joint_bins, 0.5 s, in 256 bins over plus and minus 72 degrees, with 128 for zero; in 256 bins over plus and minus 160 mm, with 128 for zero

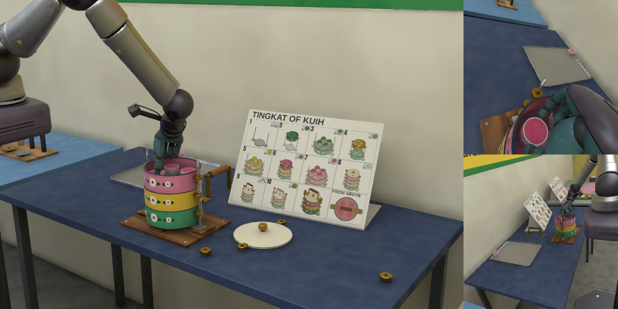R joints 82 60 31 97 8 50 -108, 333 -269 168, -15 15 -98, 70 72 0, 28, tips 15 17 124, 15 76 125, 6 45 62, -10 42 56, -22 42 51. Torso joints 835. Base. Camera -689 -1319 659, 75 59 -30, 61 -79 -1

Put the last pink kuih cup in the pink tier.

118 116 140 137 137 115 139 84 128 127 128 128 129 128 128 126 136 128 126 134 128 127 131 128 128 128 128
